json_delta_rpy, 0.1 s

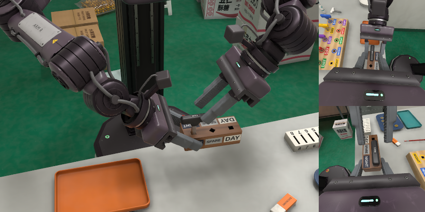R 627 -114 106, 12 78 -61, 99 -15 0, 50. L 640 -96 181, -10 -66 -74, -99 14 0, 36. Camera 1106 -354 633, -72 26 -64, 34 94 0

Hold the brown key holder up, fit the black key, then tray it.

{"right": {"grip": 0.30}, "left": {"position": {"x": -1.5, "y": -6.9, "z": -6.9}, "rotation": {"roll": 0.0, "pitch": -0.3, "yaw": 0.0}, "grip": 0.27}}
